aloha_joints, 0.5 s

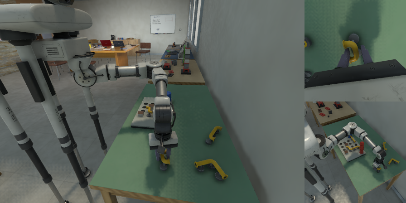R joints -22 90 100 108 93 80 -7, 650 -247 38, 0 0 -100, -98 -20 0, 34. Torso joints 627. Base. Camera 664 -664 538, -11 87 -47, 99 10 -3
[-0.391, 1.571, 1.744, 1.880, 1.627, 1.401, -0.124, 0.31, 0.627, 0.000, 0.000, 0.000]

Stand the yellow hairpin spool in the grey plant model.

[-0.391, 1.571, 1.744, 1.880, 1.627, 1.401, -0.123, 0.00, 0.627, 0.000, 0.000, 0.000]
